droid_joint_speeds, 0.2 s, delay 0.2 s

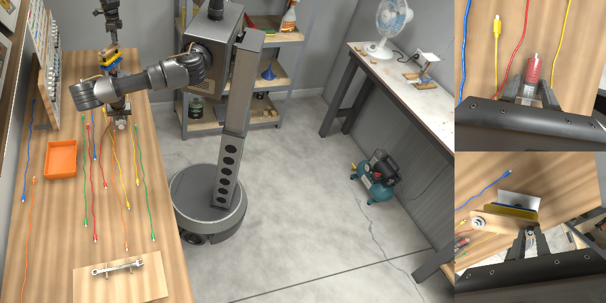R joints 105 17 -117 75 -72 20 134, 616 -199 1067, 0 0 -100, 24 -97 0, 20. L joints 79 34 -118 113 -40 -24 -86, 444 156 868, 16 -30 -94, -89 -46 0, 40. Torso joints 839. Base. Camera -222 1304 2050, 7 -68 -73, -97 -22 12

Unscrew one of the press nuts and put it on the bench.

[0.00, 0.00, 0.00, 0.01, -0.01, 0.00, 0.01, 0.93, 0.00, 0.00, 0.00, 0.00, 0.00, 0.00, 0.00, 0.63, 0.000, 0.000, 0.000, 0.00]
